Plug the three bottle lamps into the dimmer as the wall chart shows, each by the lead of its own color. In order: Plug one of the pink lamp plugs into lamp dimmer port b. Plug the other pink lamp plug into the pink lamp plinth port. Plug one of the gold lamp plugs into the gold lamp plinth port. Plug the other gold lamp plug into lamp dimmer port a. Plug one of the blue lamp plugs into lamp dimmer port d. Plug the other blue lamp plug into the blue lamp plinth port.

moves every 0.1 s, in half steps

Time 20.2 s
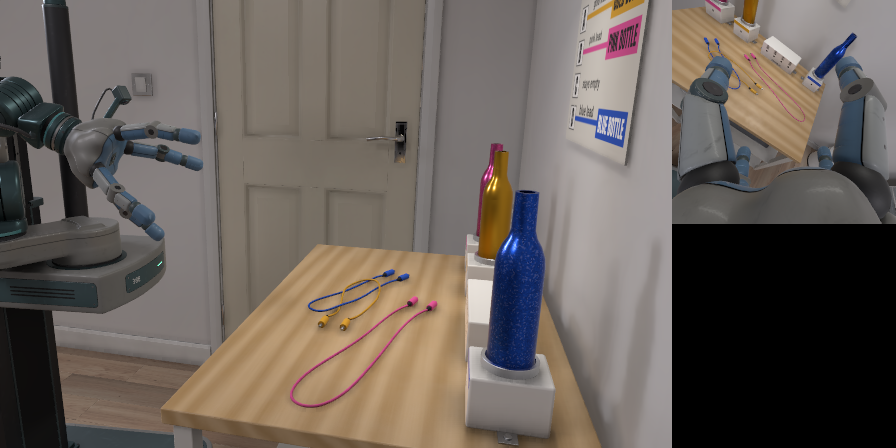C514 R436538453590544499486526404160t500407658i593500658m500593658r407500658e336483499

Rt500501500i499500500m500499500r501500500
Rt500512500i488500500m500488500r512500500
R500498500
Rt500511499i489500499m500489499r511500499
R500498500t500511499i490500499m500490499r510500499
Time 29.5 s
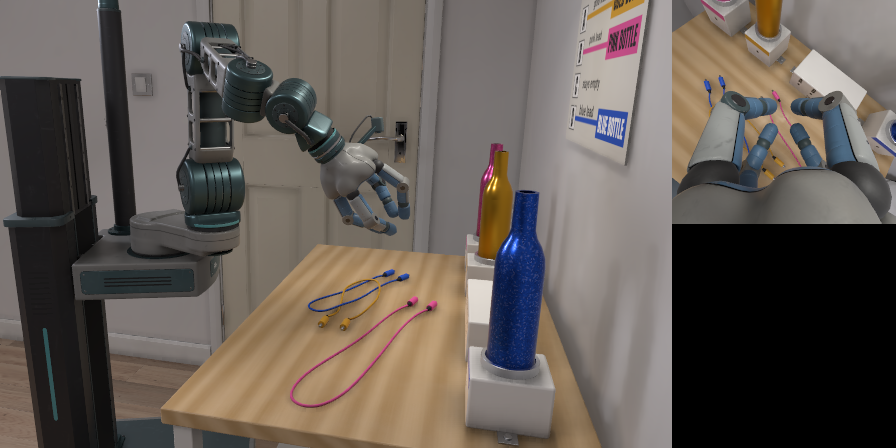C514 R523556482564575518484537408033t500474657i526500657m500526657r474500657e440483516

R501512533503504512500e530502545
R498512536503504512500e525502544
R495512535503504512500e519500543
R491510533504504509500e515500540
R490510531504504509500e511502538
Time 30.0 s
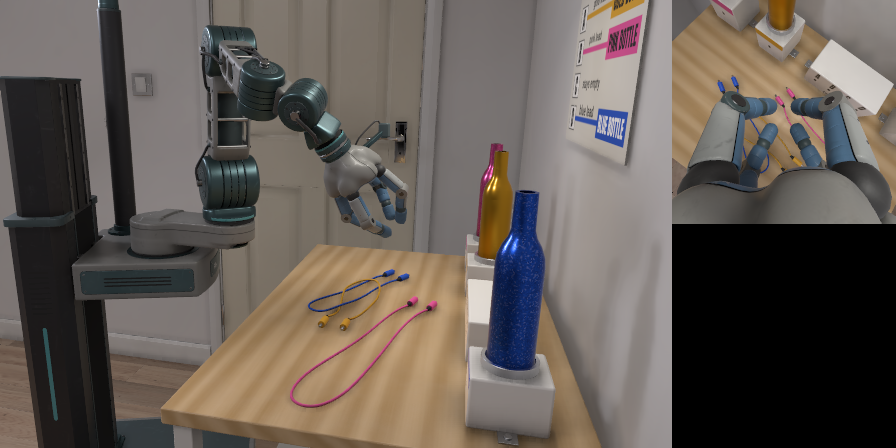C514 R522559490558580519477538410033t500474657i526500657m500526657r474500657e446484527

R487508531504504509500e508502536
R486508526503504508500e505502533
R487506523502502506500e503500529
R487506521502502506500e502500525
R488504518502502506500e501500519
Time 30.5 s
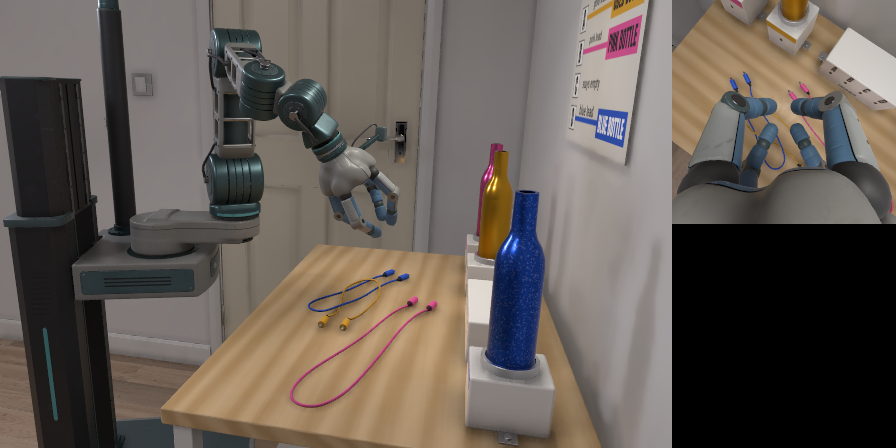C514 R519561498553583519472539412033t500474657i526500657m500526657r474500657e447484535

R490502514e500500514
R493502507501500504500e500500510
R496502505e501500504
hold
hold
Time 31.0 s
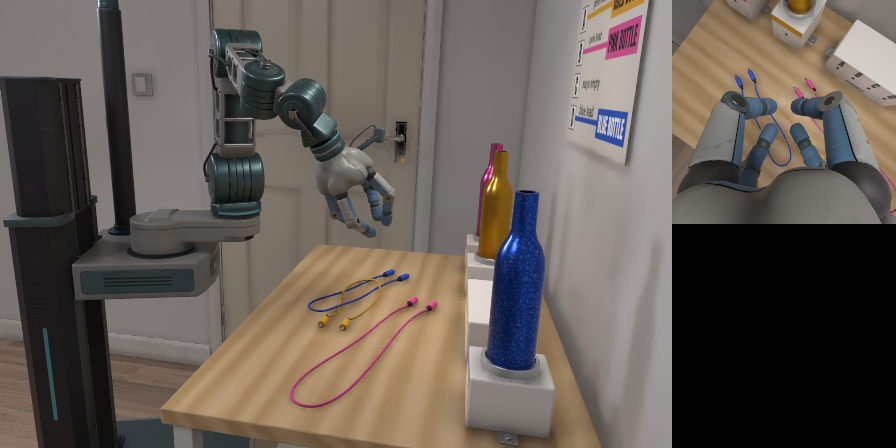C514 R517561500550584520470538413033t500474657i526500657m500526657r474500657e447484537

R507516493501502497500
R518536483501506494500
R528556474503510491500
R533566470505512487500
R534570468504512485500
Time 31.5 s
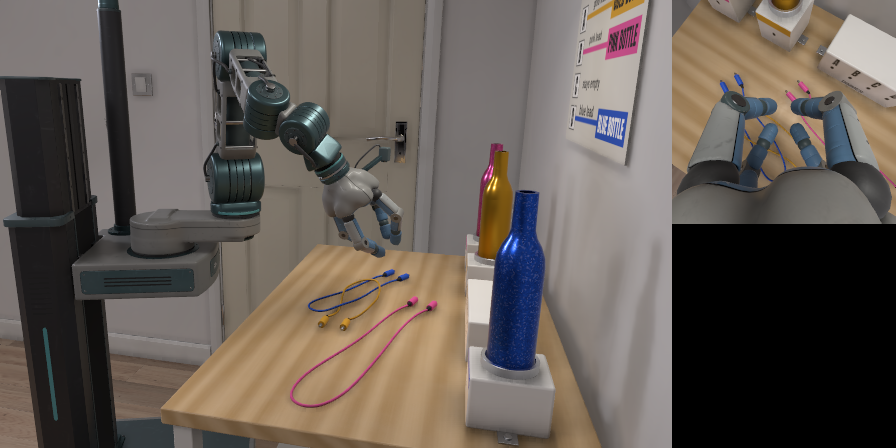C514 R522572495557580519468543415033t500474657i526500657m500526657r474500657e450486530

R534568468503512486500
R529558475500510490500
R521544481501508494500
R512522489
hold
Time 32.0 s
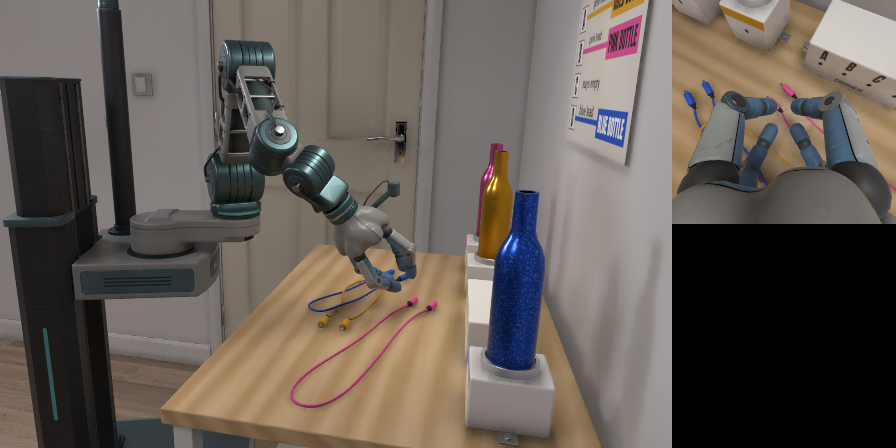C514 R529584489563576516465547419033t500474657i526500657m500526657r474500657e455491519

hold
hold
hold
R509500484500478500500
R519500470500456500500
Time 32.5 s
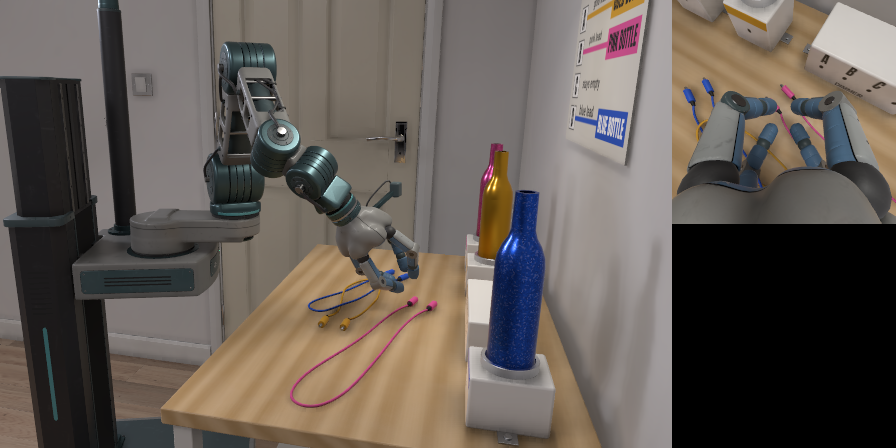C514 R530584488562576522473546415033t500474657i526500657m500526657r474500657e456492516

R522502461500446500500
R519500468500442500500
R519498470502440499500
R518500466502442499500
R520502465502448499500
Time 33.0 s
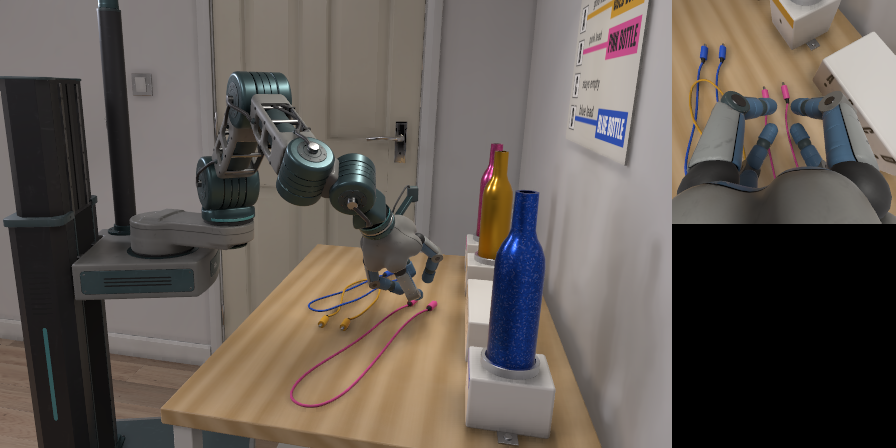C514 R534584480545576547514546413033t500474657i526500657m500526657r474500657e465506489

R519500468501456497500
R511502478501472497500
hold
hold
hold
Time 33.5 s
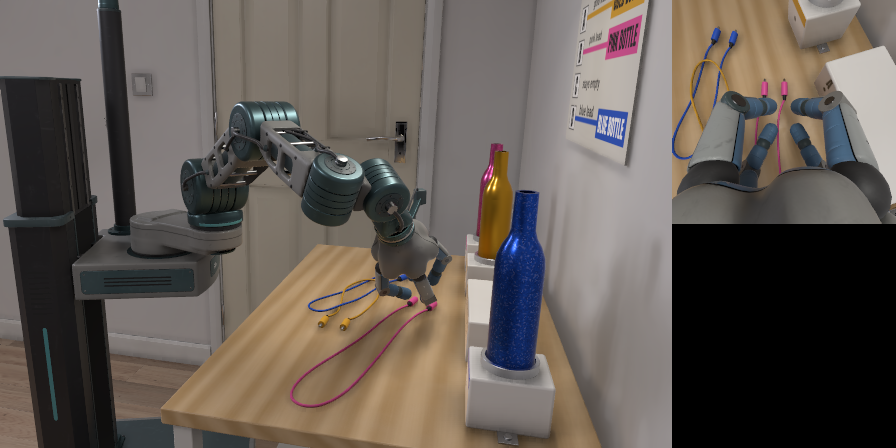C514 R537585476534576556533546418033t500474657i526500657m500526657r474500657e469518474

hold
hold
R510508518
R521520534
R532528551500498500500e522486533
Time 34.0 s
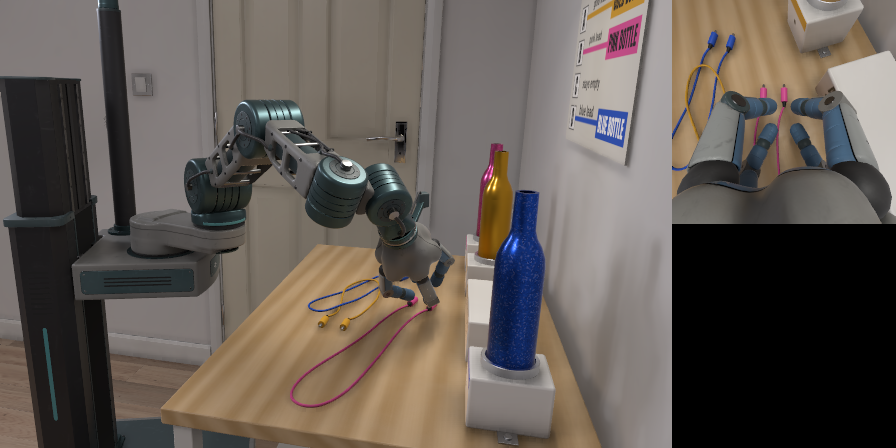C514 R540587481534575556533546418033t500474657i526500657m500526657r474500657e471517477

R534532554e524486532
R530534547e523492530
R526534542498498501500
R516530528
R507524514t500505500i495500500m500495500r505500500
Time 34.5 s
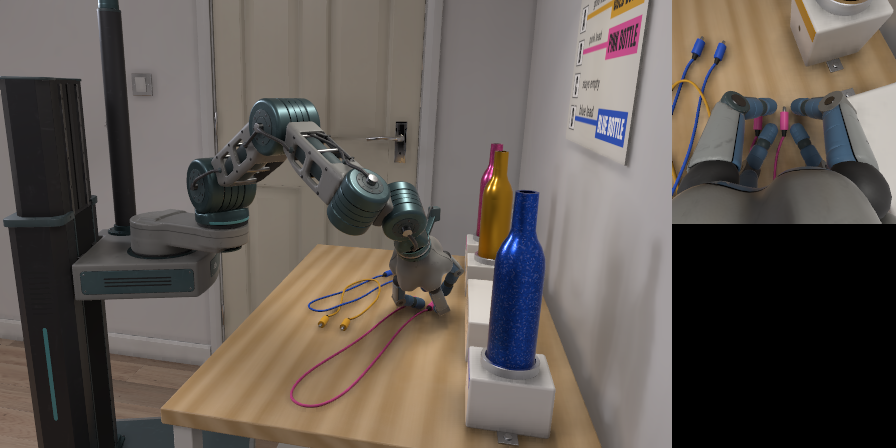C514 R546596491533575557534547418032t500474657i526500657m500525657r475500657e476516484

R503514505i491500500m500491500r509500500
R501510502t500505500i496500500m500497501r503500501
R501506502t500505500i496500500m500503501r497500501
Rt500501499i499500499m500501500r499500500
Rt500502498i495500497m500496498r504500498
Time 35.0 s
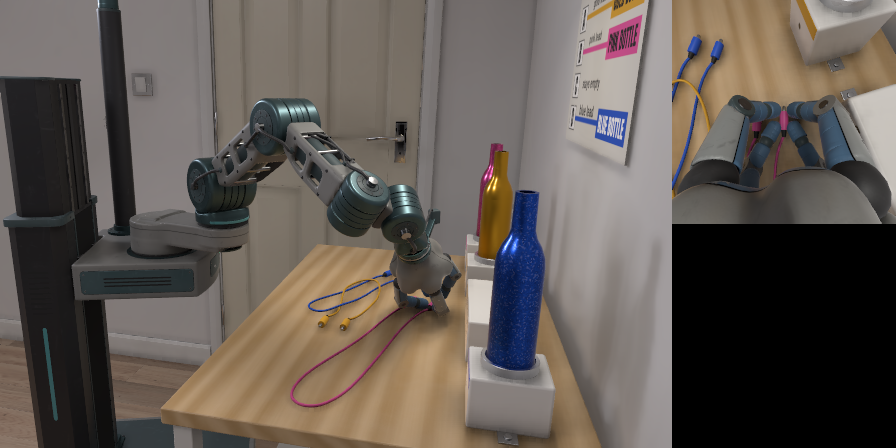C514 R546596491533576556534546418019t500481657i518500657m500519656r481500656e477516484

R500502500t500502498i495500497m500495498r505500498
Rt500502499
R501500502i498500500
R501498502
R498496501i499500500
R498494501
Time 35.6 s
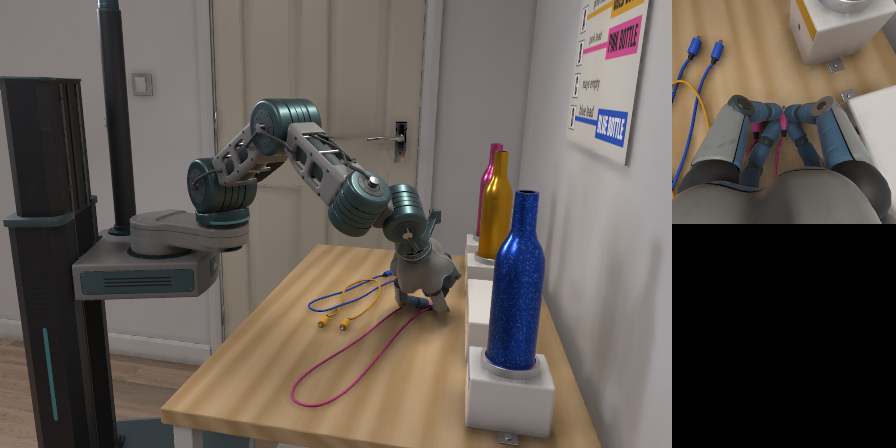C514 R546596492533576557534546418016t500483655i514500655m500518656r482500656e477516484

R499492498
R501486497
R498480494
R496468493
R495460489
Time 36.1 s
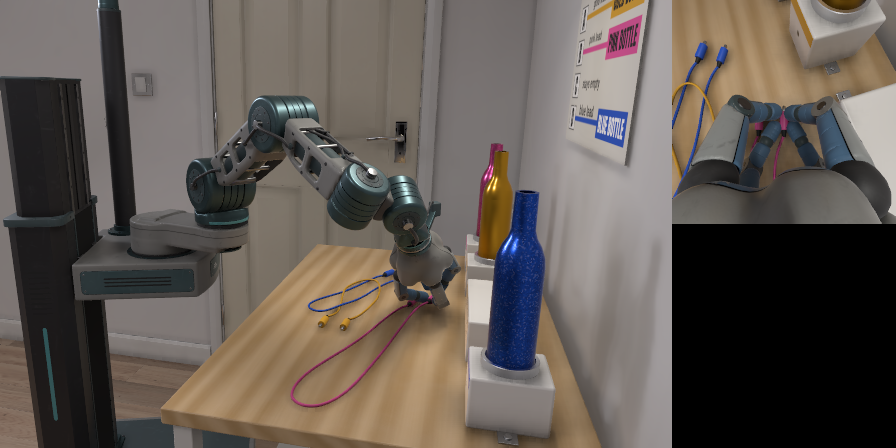C514 R546592491533576556534546418016t500483655i514500655m500519656r482500656e476515484

R492458484
R490462482
R495476489
hold
hold
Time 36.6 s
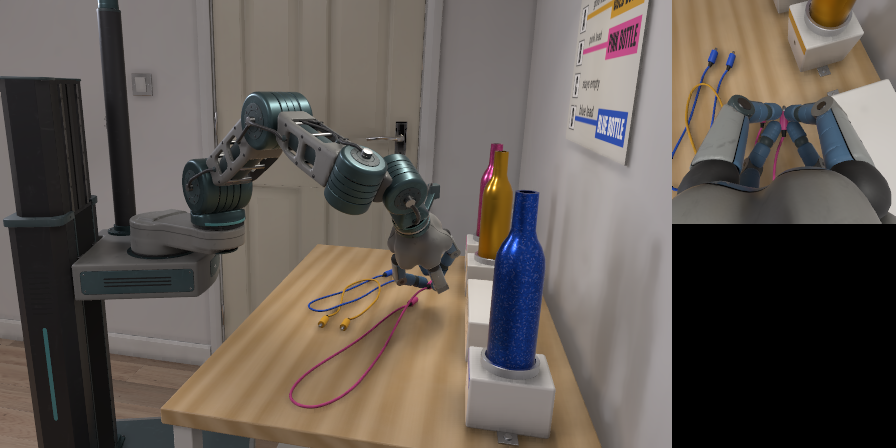C514 R544584488533576556534546418016t500483655i514500655m500518656r482500656e474514482

hold
hold
hold
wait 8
R499486506500528500500
R498472508500556500500
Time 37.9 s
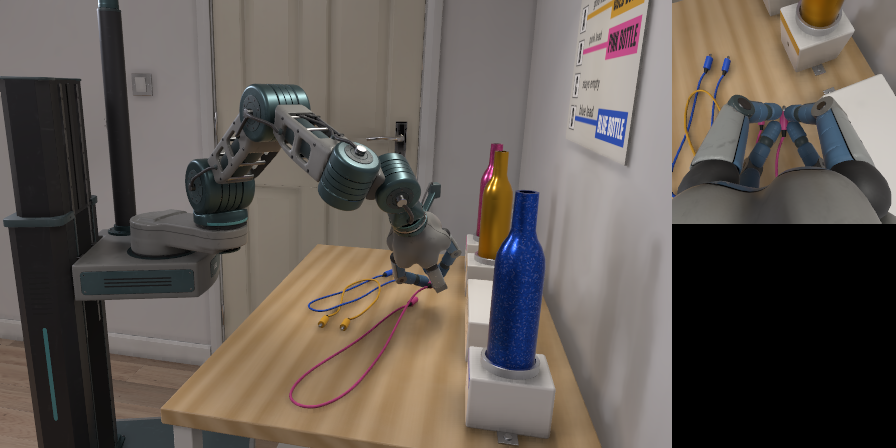C514 R545584487537575555528547416016t500483655i514500655m500519656r482500656e472510484

R500468514500570500500
R507476507498572501500
R514480503498572501500
R515480504498572501500
R518484502498572501500
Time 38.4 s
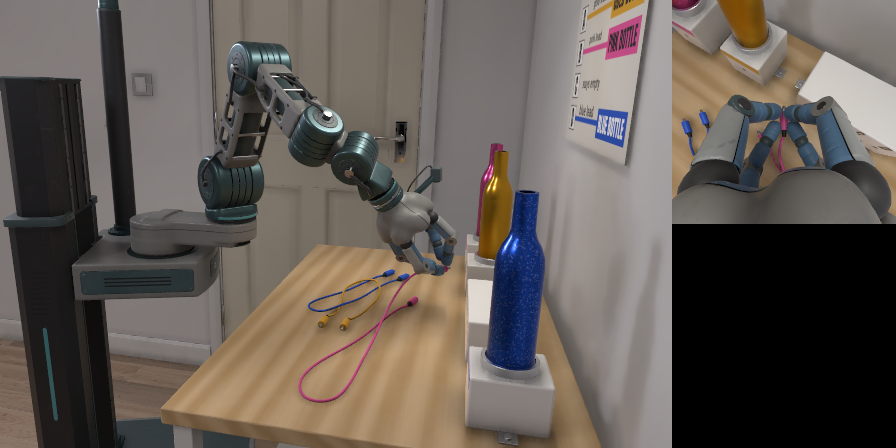C514 R548577489563575518467547418016t500483655i514500655m500518656r482500656e462492511

R522488500498572501500
R523488501498572501500
R524490500498572501500
R527492496499572503500
R529492497500572507500
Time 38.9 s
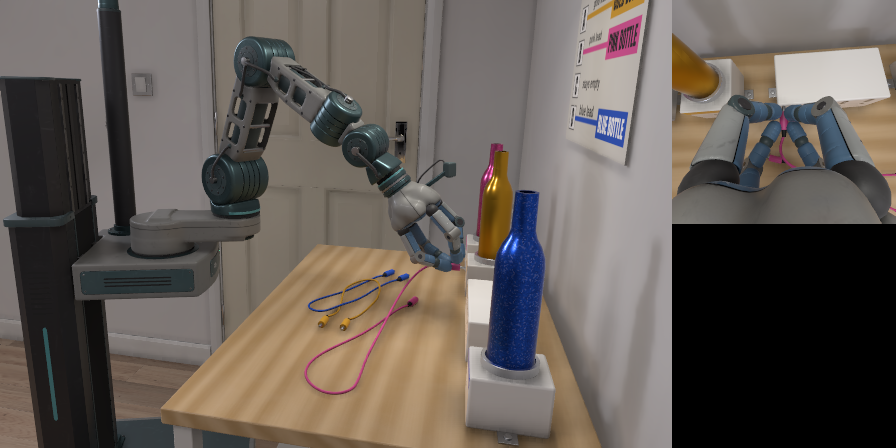C514 R554575487560577478424546454016t500483655i514500655m500518656r481500656e462488534

R531492496501572509500
R532494497504572509500
R535498495506572508500
R535504495507568507500
R530516501505546504500
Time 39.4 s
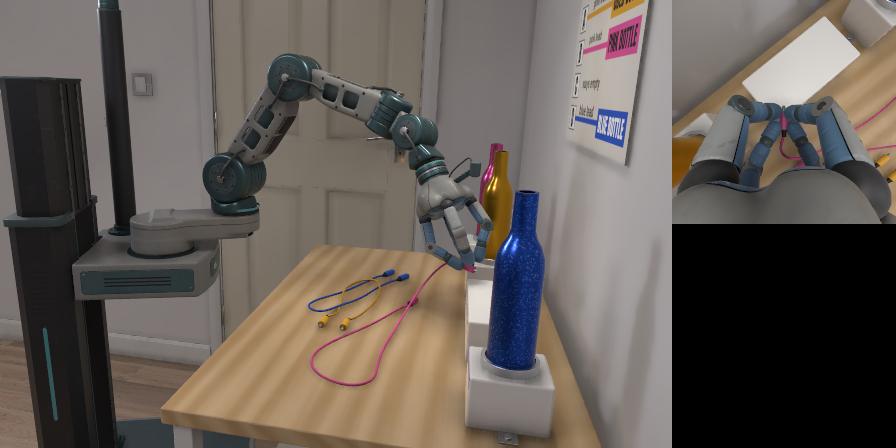C514 R561575485532582453409541508016t500483655i514500655m500518656r482500656e477495543

R522526504502520503500
R512522504
R506514501
R501508502
R501506502
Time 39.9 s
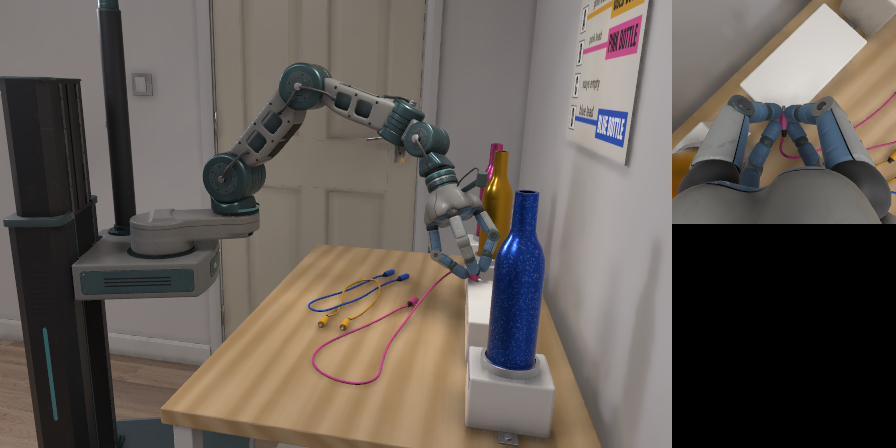C514 R562579485529583452409539513016t500483655i514500655m500518656r482500656e483499543

hold
hold
R500500500
hold
hold
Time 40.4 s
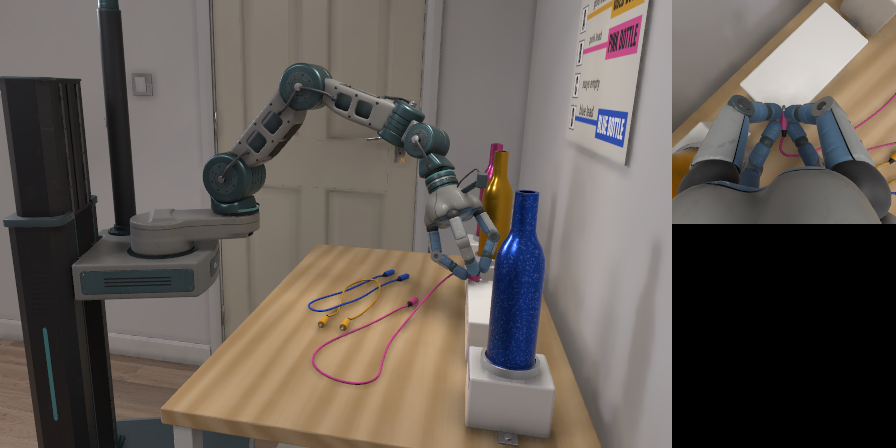C514 R563579485529583452409540512016t500483655i514500655m500518656r482500656e483500543

hold
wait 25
R500502500
Rt500496502i507500503m500502502r498500502
R500504500m500503502r497500502
R500506500
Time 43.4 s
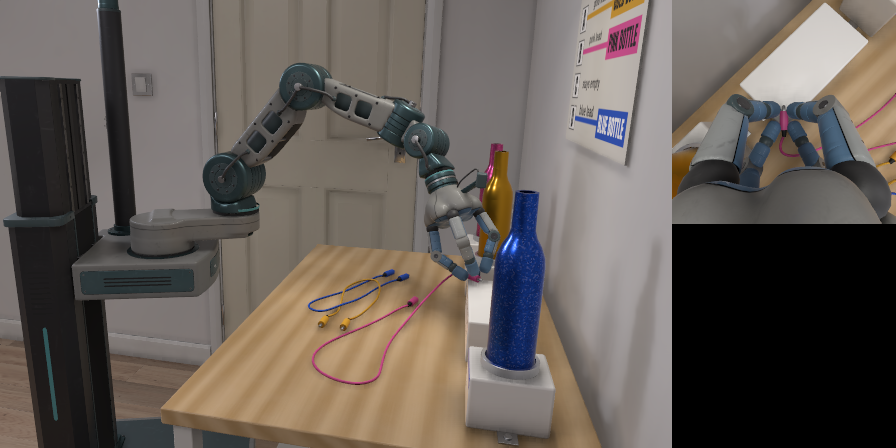C514 R563579485530583452409540513021t500480657i518500657m500520657r480500657e483500543

Rm500502501r498500501
R500506500
hold
R498502501t500505500i495500500m500499500r501500500
R500502500
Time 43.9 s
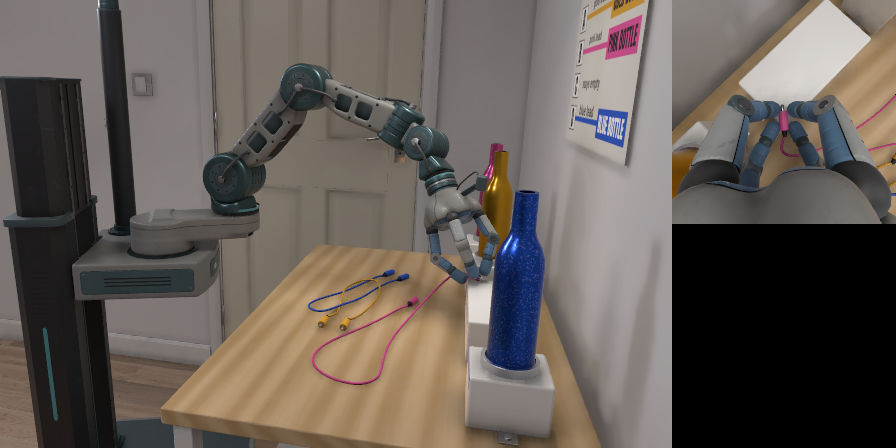C514 R563580485529583452409539512022t500480657i519500658m500522658r479500658e483500543

Rt500501500i499500500m500497499r502500499
Rt500502498i494500497m500490496r509500496
Rt500506495i489500493m500484492r515500492
R499500498t500505497i491500495m500488494r512500494
Rt500504498i493500496m500486493r514500493
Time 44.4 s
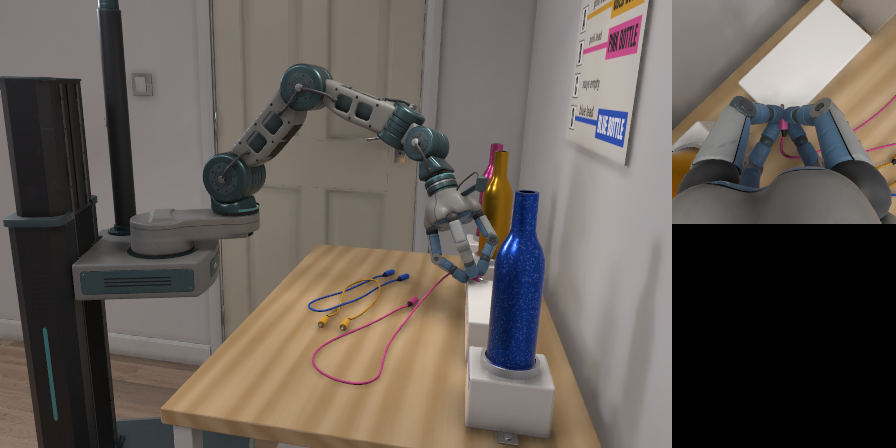C514 R563581485529583452409539512012t500486654i511500654m500518657r481500657e484500543

Rt500505498i492500496m500483491r518500491
Rt500506497i490500494m500480489r521500489
R500502500
hold
R500498500i492500496m499480489
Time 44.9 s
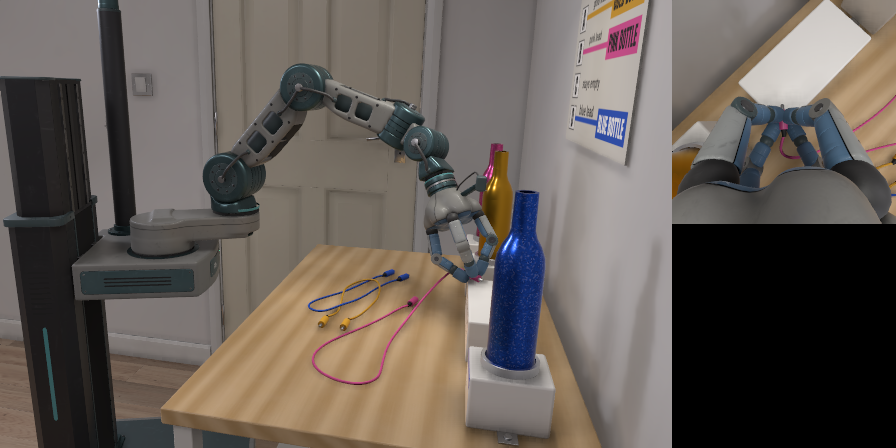C514 R563581485530583452409540512010t500488654i509500653m500517656r482500657e483500543

R500492500t500506497i490501494m499477487r524501486
R498484501t500505498i492501496m499479488r522501488
R494478502500498500500t500503499i493501496m499480489r522501488
R476482497499484498500i493501496m499480489r522501488
R455492487499470498500t500503498i493501496m498480489r522501488
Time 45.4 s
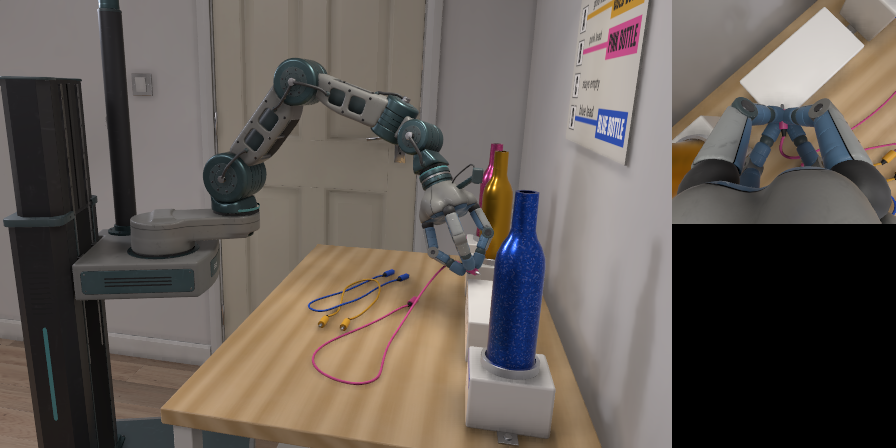C514 R559577485533582454409540506009t500489654i509500653m500517656r482500657e480497543

R448502477498458497500t500506496i489500493m498480488r522501487
R454508475498450497500t500507495i487500491m498477486r525501485
R462514473497446495500t500509495i484500489m498474484r528501483
R463514470497444495500t500510495i484500489m498474483r529501482
R465518466498444494500m498474483r528501482
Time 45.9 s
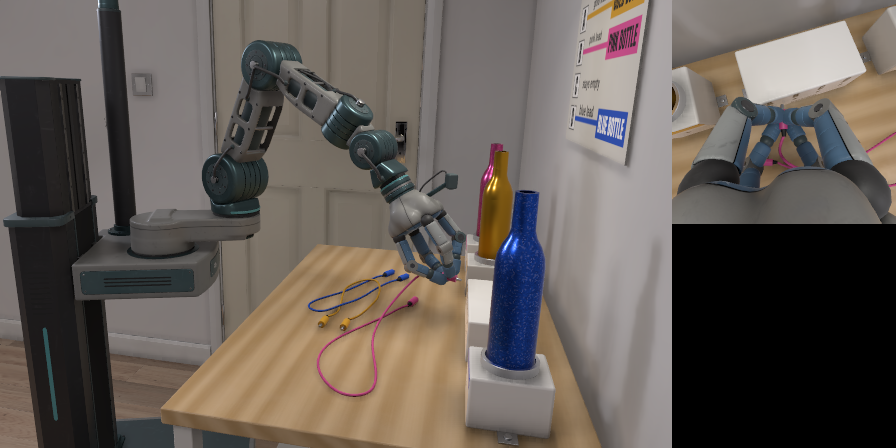C514 R550579479551580469415542468008t500489653i508500652m500516656r482500657e466490535

R466524465499446496500t500510494m498474483r528501482
R469538465499460496500m498474484r528501482
R475550471501474497500m498474484r528501482
R495546482m498474484r528501482
R514534488502496499500m498474484r528501482
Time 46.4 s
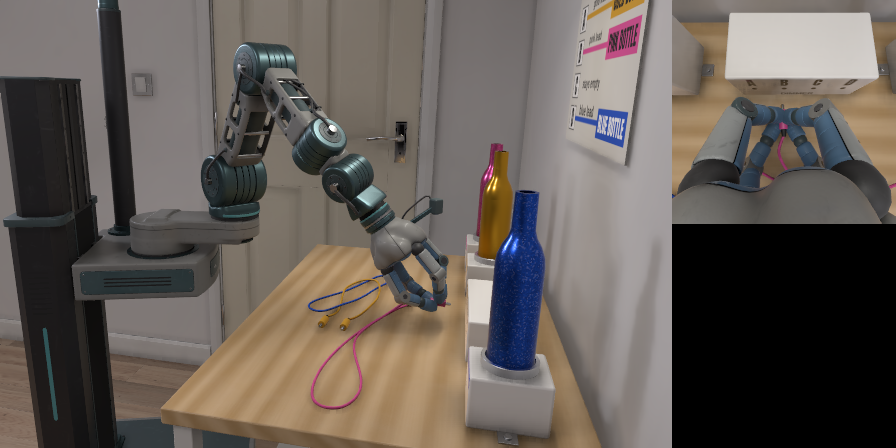C514 R545589472561578485430544444008t500489653i508500652m500516656r482500657e464492519

R515518497t500505497i490500494m498482489r521501488
R506506498t500504498i491500495m498482490r520501489
Rm498482490r521501488
Rm498482490r521501488
Rm498482490r521501488
R504500495m498482490r521501488
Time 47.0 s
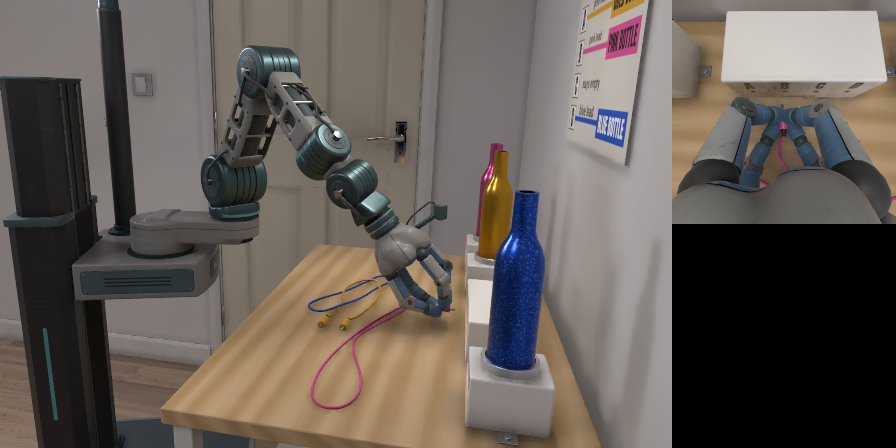C514 R546591472561578486430544444009t500488653i508500653m500517656r482500657e466493517

R512498489m498482490r521501488
R517500489m498482490r521501488
R517500493m497482490r521501488
R515500497m497482490
R512498497m497482490
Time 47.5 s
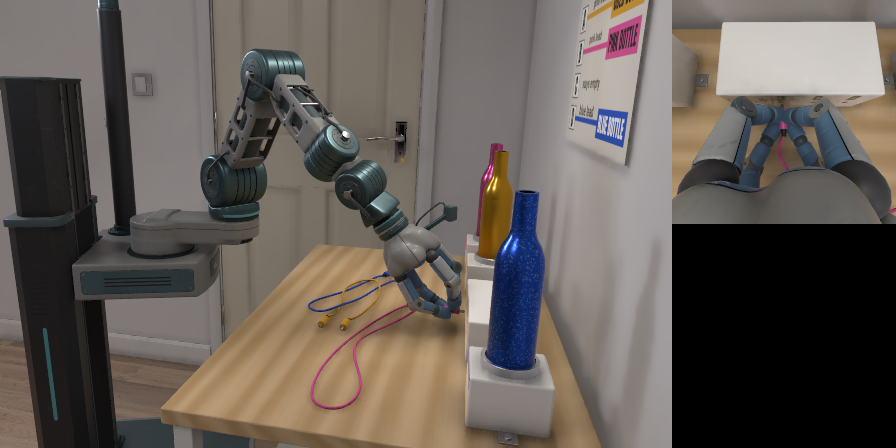C514 R550591470561578486430544444009t500488653i508500653m500517656r482500657e468495515

R510500500m497482490
R511500502m497482490
R514500503i491500494m497482490
R516502502t500507496i488500492m497480488r524500486
R518500502498500497500t500509495i486500490m497477486r527500483
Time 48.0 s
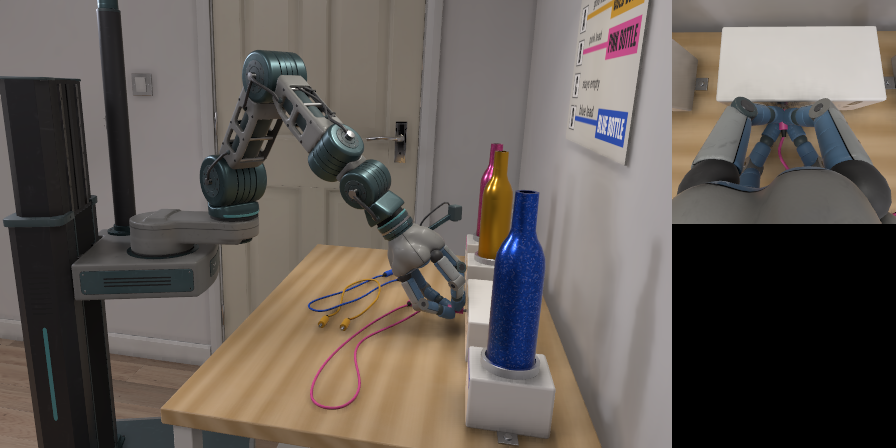C514 R552591470561578486430544444009t500489653i508500652m500517656r482500657e469495515

R518500502498500494500t500510494i483500489m497474484r529500481
R519500499499500491500m497474484
R518500498499498491500i484500489m497475484
R518498498497498492500r527500483
Rm500474484
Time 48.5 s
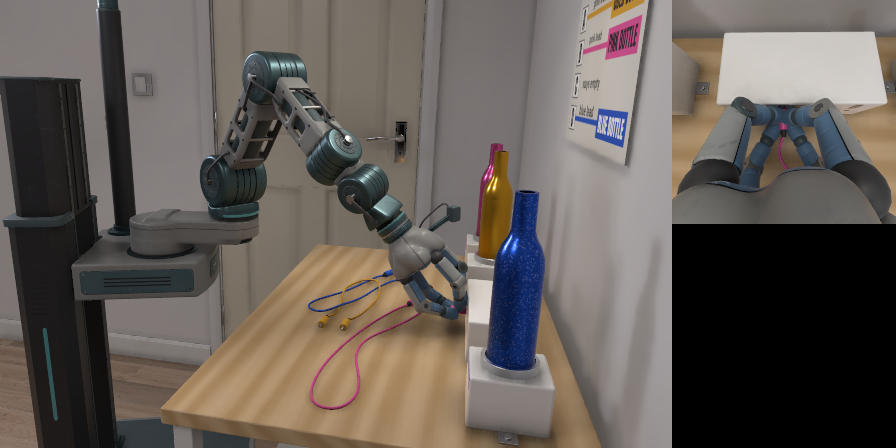C514 R553591470564575485432547444008t500489653i508500652m500516656r482500656e469496514

hold
hold
R507496500
R504496502
R499498503
R495498503
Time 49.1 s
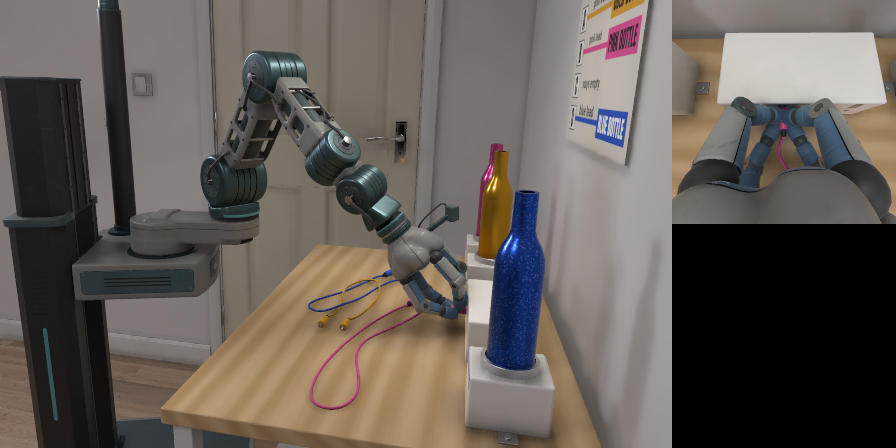C514 R552591470565575485432547443008t500489653i508500652m500516656r482500656e469496514

hold
hold
R498498501t500507496i488500492m500480488r521500488
R500500500t500502499i496500498m500493497r507500497
R497500499t500499500i501500500m500501500r499500500
Rt500497500i503500500m500503500r497500500
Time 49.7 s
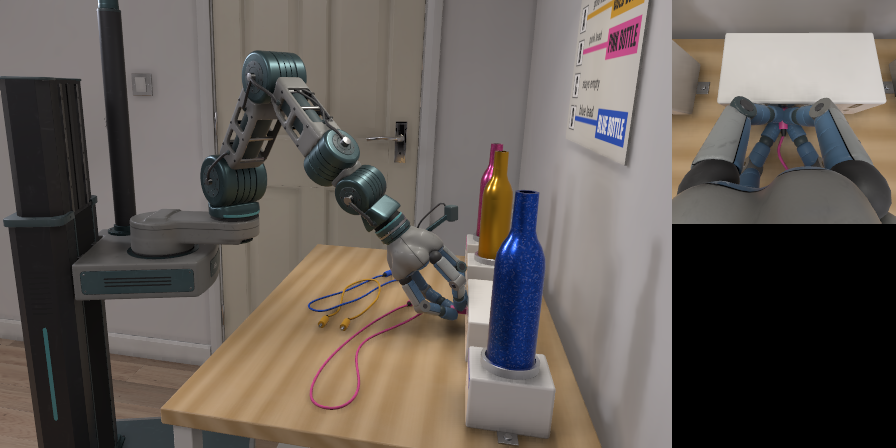C514 R552591470565574485433547443011t500488653i509500652m500518657r480500657e469496514

R496500501t500495500i505500500m500504499r496500499
R494496502t500492502i510500502m500507500r495500499
R489492502t500492503i512500504r495500500
R485488503t500493503i510500504m500504501r497500501
R477482506t500495502i507500503
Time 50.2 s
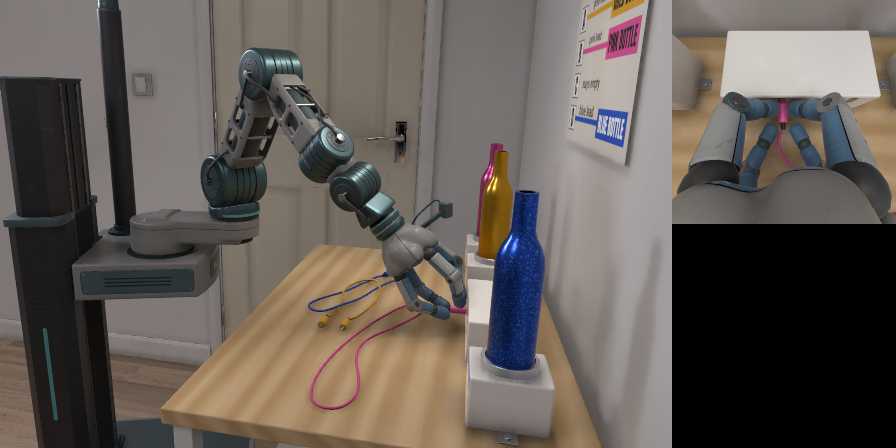C514 R549589470565574485433547443029t500477656i522500656m500525657r474500657e467494515

R473476506500498500500
R467474508501486502500t500498501i503500501
R465476509501470502500
R467482508501452502500
R471488510501440502500
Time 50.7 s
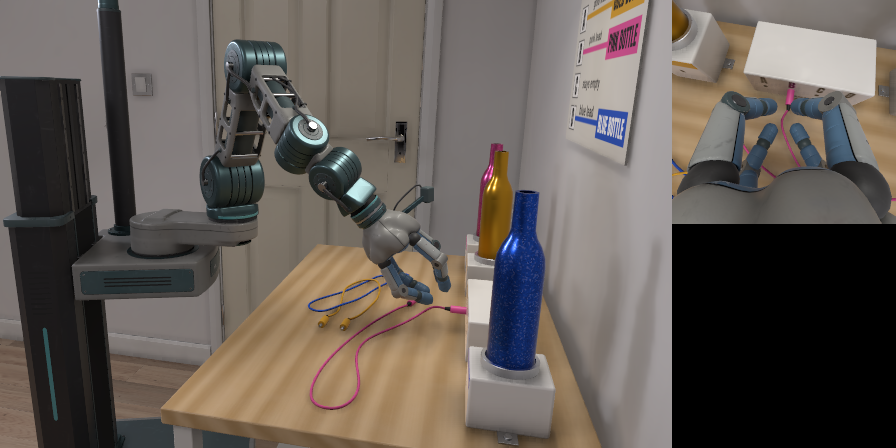C514 R542583473566575497444547431032t500474657i526500657m500525657r474500657e460491513

R475496510501434502500
R476498511501432502500
R476500511501432502500
R476502511500434500500
R477504513500434500500
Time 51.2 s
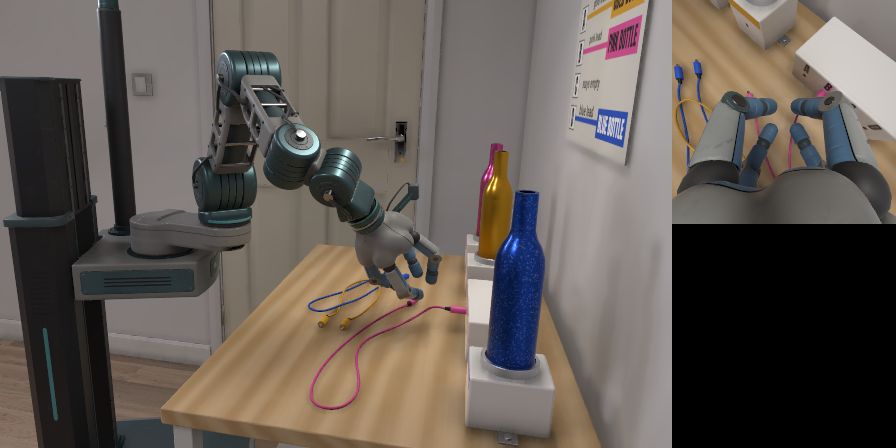C514 R535583477554576536496545411032t500474657i526500657m500525657r474500657e460497495

R477506516501434502500
R474508518501438502500
R474510518501446502500
R482506512502466499500
hold
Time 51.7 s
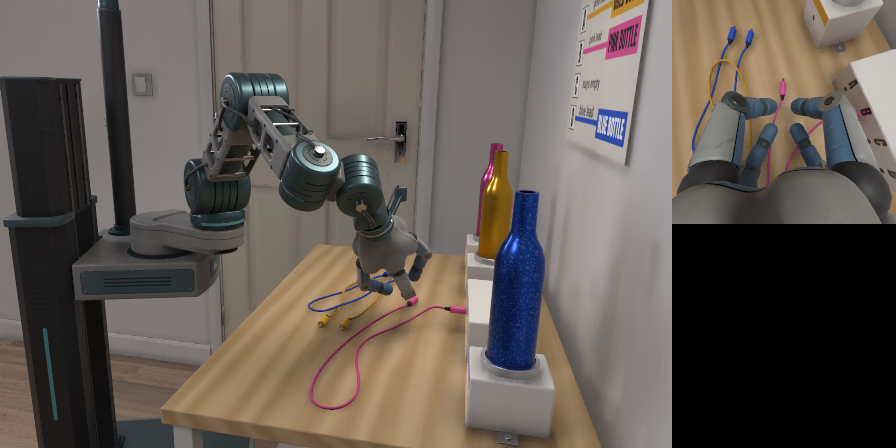C514 R529584481533576556533545417032t500474657i526500657m500525657r474500657e464506481

hold
hold
hold
R508510516500502500500
R518520534
R529530550500504500500
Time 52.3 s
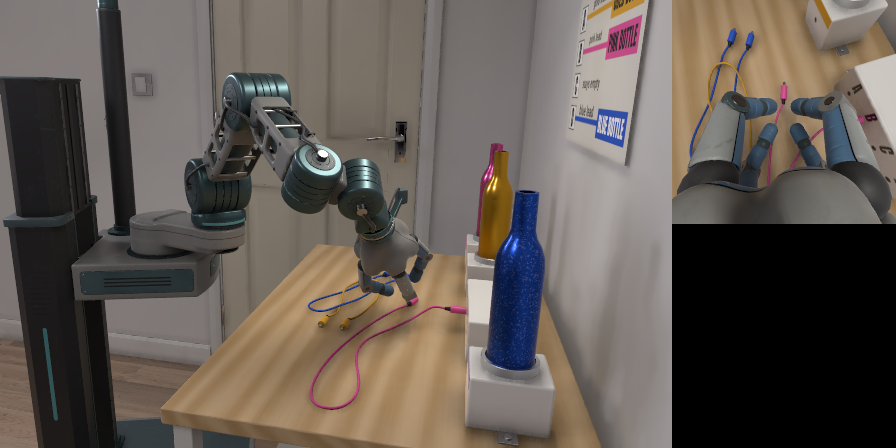C514 R530586483534576556533546418032t500474657i526500657m500525657r474500657e466506483

R532534554498506501500
R529534550498506501500
R524532542
R514530524
R509526513t500505500i496500500m500495500r505500500
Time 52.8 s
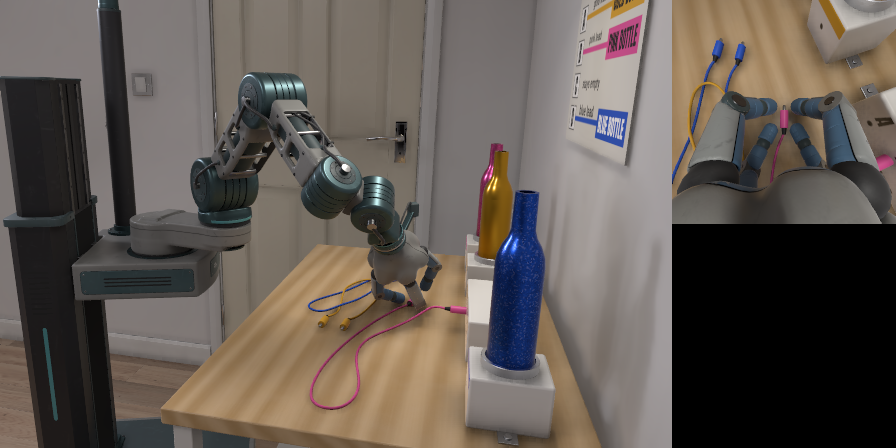C514 R537595496535576554530546416032t500474657i526500657m500525657r474500657e471506490

R504516507m500491500
Rt500505500i495500500m500497501r503500501
Rt500505500i495500500m500504501r502500501
Rt500504500i495500500m500505501r502500501
Rt500501500i499500500m500500501r499500501
